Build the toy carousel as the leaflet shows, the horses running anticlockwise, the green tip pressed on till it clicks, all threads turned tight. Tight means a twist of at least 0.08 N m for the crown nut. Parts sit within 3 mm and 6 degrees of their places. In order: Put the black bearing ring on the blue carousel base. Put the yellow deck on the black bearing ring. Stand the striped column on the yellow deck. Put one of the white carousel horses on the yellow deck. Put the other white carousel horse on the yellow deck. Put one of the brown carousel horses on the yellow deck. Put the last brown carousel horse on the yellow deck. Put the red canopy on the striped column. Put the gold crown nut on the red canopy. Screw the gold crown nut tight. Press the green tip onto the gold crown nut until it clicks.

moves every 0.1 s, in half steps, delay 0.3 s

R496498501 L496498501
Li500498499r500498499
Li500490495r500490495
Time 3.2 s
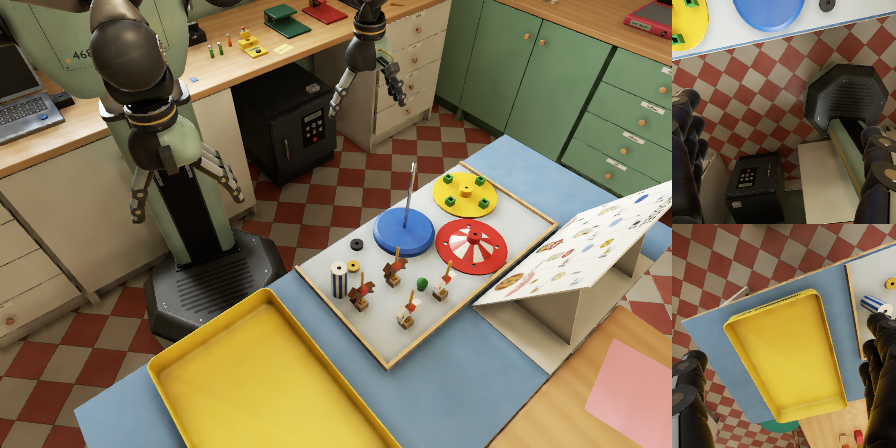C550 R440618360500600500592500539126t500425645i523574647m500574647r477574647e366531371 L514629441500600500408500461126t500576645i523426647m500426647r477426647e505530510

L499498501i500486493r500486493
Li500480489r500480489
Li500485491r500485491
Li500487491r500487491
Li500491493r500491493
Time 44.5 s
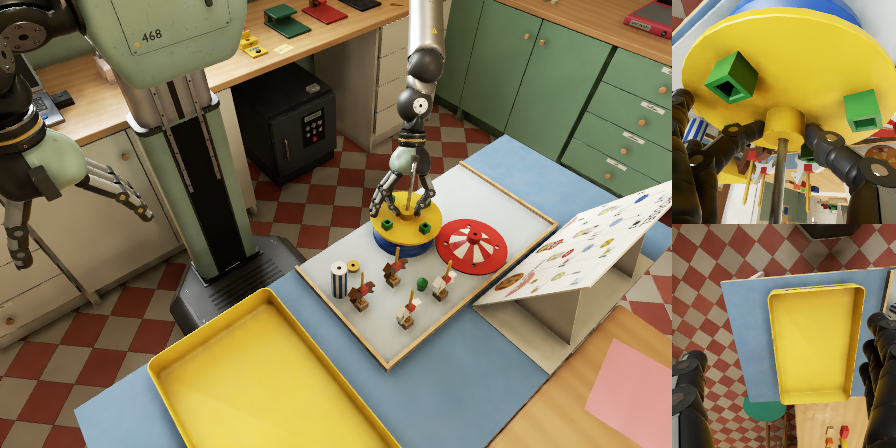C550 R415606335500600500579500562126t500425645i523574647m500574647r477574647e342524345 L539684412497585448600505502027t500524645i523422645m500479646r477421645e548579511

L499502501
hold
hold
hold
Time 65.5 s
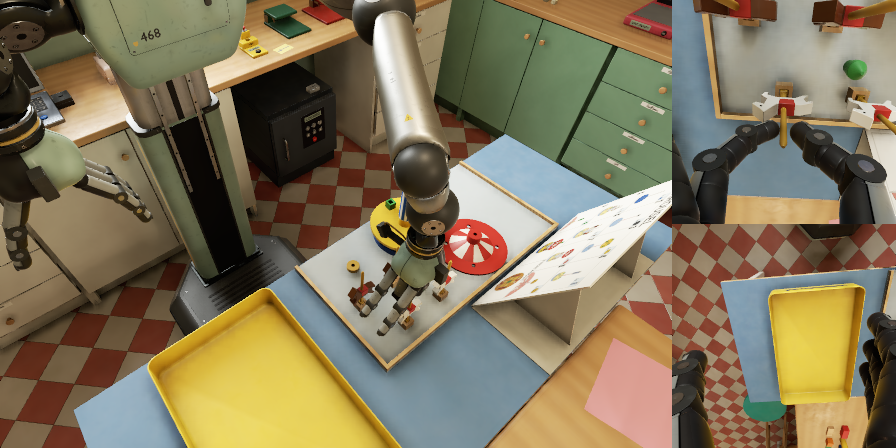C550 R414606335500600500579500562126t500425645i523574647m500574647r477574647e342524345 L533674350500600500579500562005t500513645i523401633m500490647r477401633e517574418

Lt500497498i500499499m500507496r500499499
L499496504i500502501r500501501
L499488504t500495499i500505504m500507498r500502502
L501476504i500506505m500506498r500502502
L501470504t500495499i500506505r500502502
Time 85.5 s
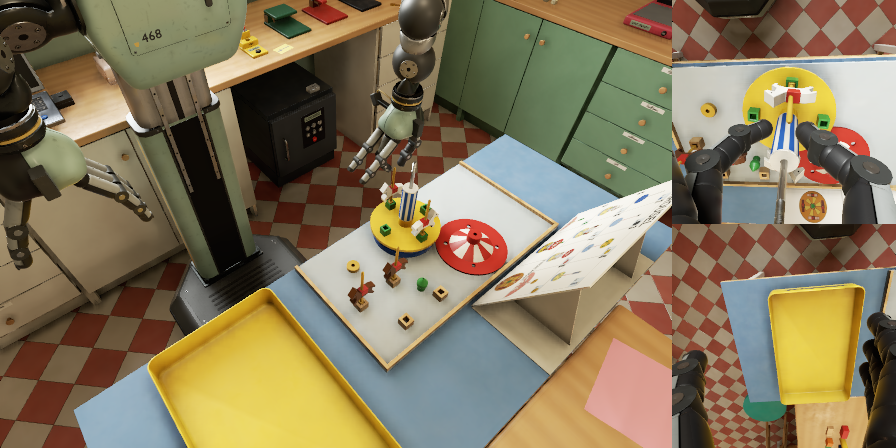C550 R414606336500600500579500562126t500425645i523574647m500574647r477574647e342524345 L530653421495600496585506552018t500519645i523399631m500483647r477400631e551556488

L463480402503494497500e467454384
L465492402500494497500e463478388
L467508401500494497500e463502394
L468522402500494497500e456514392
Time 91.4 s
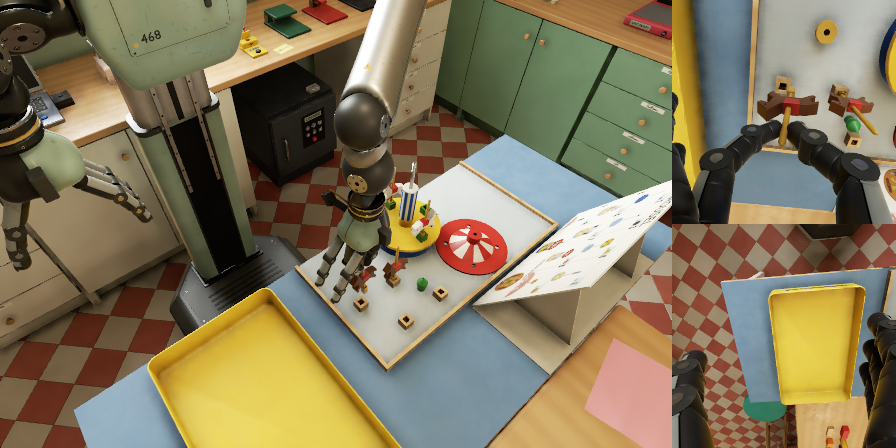C550 R414606335500600500579500562126t500425645i523574647m500574647r477574647e342524345 L510662363500600499569500572001t500511645i523413640m500492648r477412640e531561431

L525454591496428501500e540456581
L532470592494426503500e542480588
L539494591494424503500
L543514584494426503500
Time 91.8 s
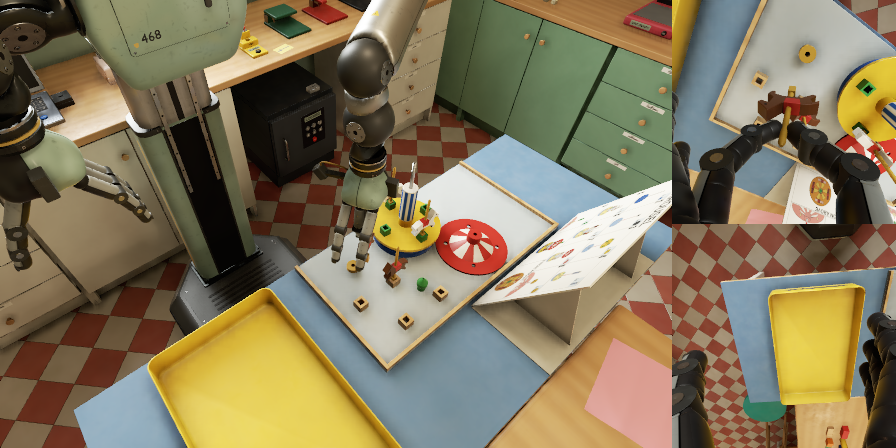C550 R414606335500600500579500562126t500425645i523574647m500574647r477574647e342524345 L513650378503600495530503595001t500511645i523413640m500492648r477413640e540550447

L543528570494434503500
L536536554496442501500
L524532533497456500500
L511524517499470501500e506514514
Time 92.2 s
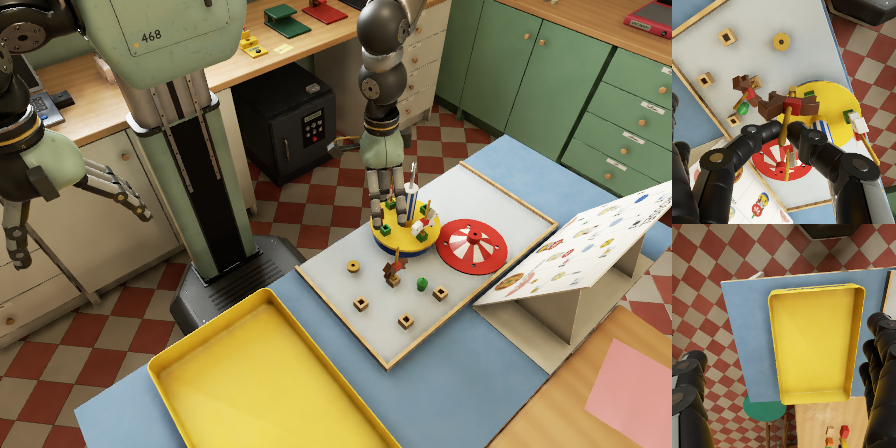C550 R414606335500600500579500562126t500425645i523574647m500574647r477574647e342524345 L522650397504600492474509596001t500511645i523413640m500492648r477413640e548554466

L504512507499486501500e501504504
hold
L499498501499500499500
hold
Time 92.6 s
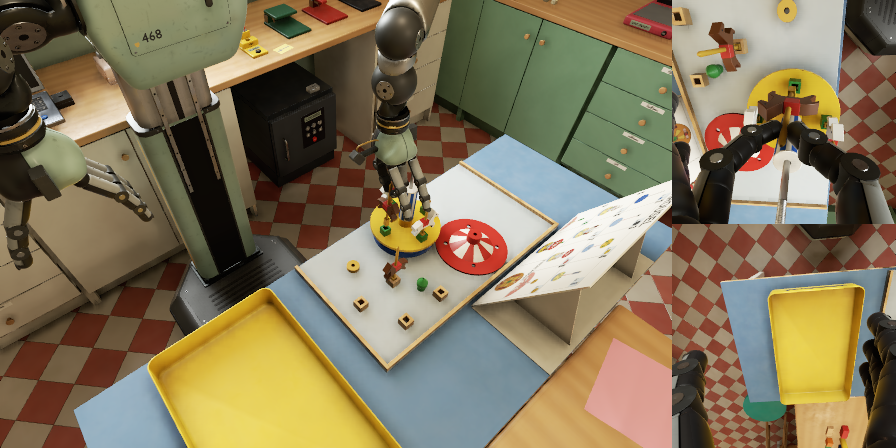C550 R414606335500600500579500562126t500425645i523574647m500574647r477574647e342524345 L526657403505599491447510584001t500511645i523413640m500492648r477413640e550558471

L499498501500500500500
hold
L497504503500504500500
L494510506500506500500
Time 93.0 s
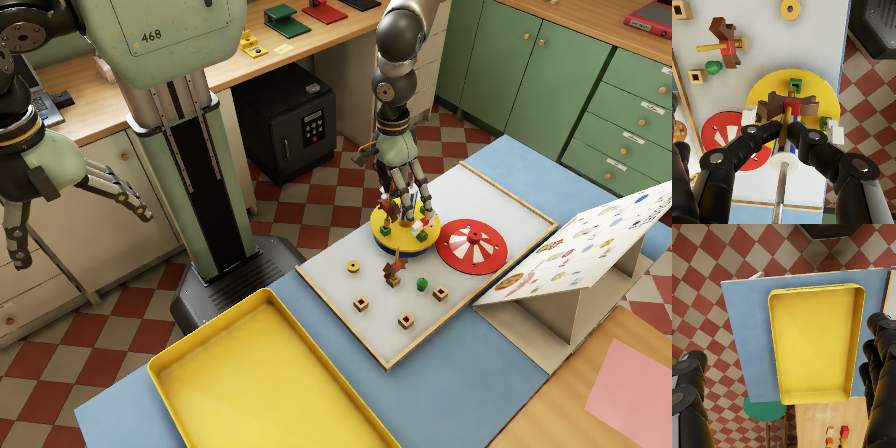C550 R414606335500600500579500562126t500425645i523574647m500574647r477574647e342524345 L526657403506599491447511584001t500511645i523413640m500492648r477413640e550558471

L496510504
L500508503
L500506503
L499506501
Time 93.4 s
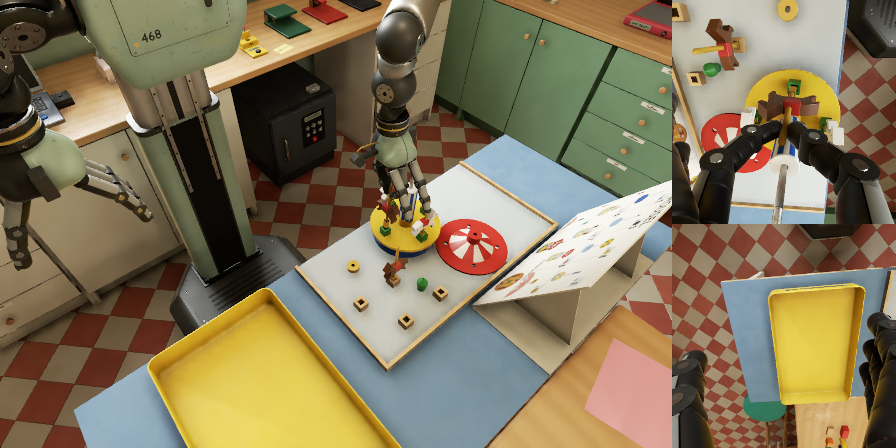C550 R414606335500600500579500562126t500425645i523574647m500574647r477574647e342524345 L526658403506599491449511585001t500511645i523413640m500492648r477413640e550559471

L499504501
hold
hold
hold
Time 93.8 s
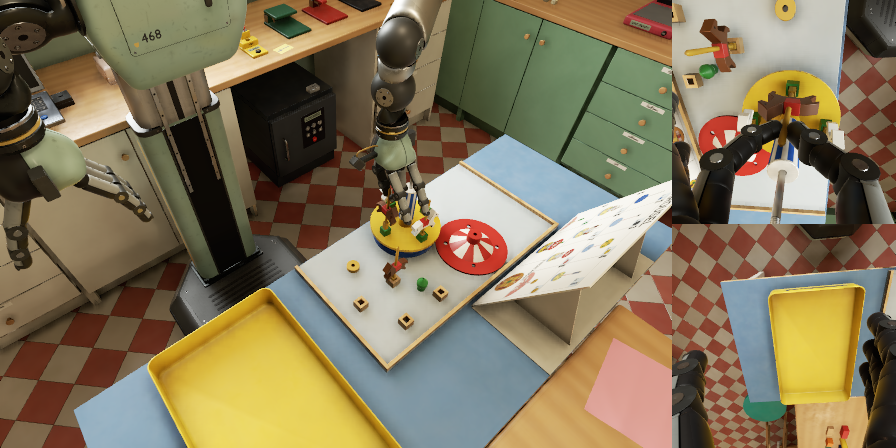C550 R414606335500600500579500562126t500425645i523574647m500574647r477574647e342524345 L526660403505599491449511585001t500511645i523413640m500492648r477413640e550559471

L499506501
L499514501
L500516503m500510495
L500514503
hold
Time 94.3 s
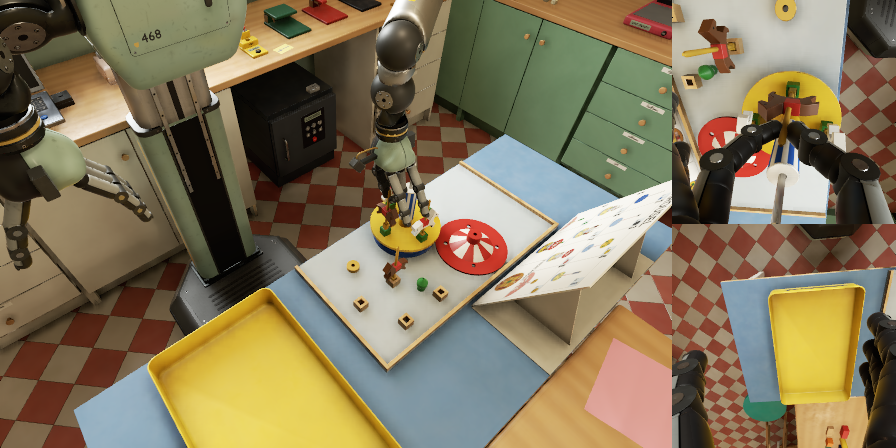C550 R414606335500600500579500562126t500425645i523574647m500574647r477574647e342524345 L526662403506599491449511585001t500511645i523413640m500492648r477413640e550560471

hold
L499498501
hold
hold
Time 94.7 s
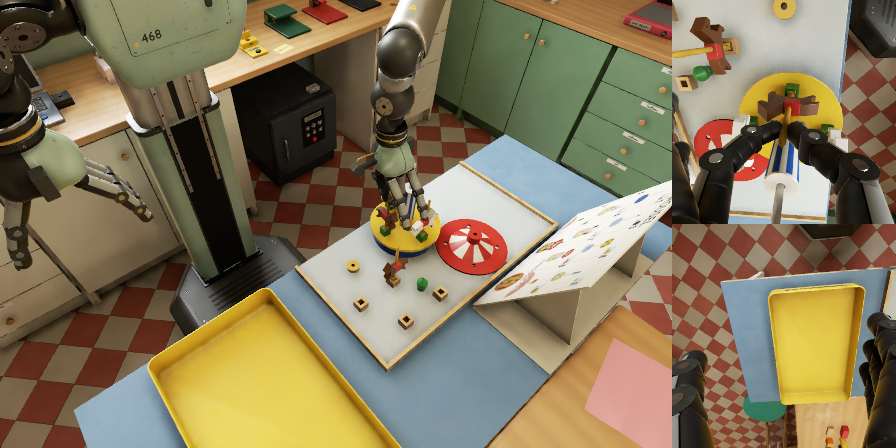C550 R414606335500600500579500562126t500425645i523574647m500574647r477574647e342524345 L526664403506599491449511585001t500511645i523413640m500492647r477413640e550562470

hold
L499500501
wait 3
Lt500497499m500505498
L499498501t500499500m500501500
Lt500501500m500499500
Lt500501500
Lt500502500m500500499
Lm500499500
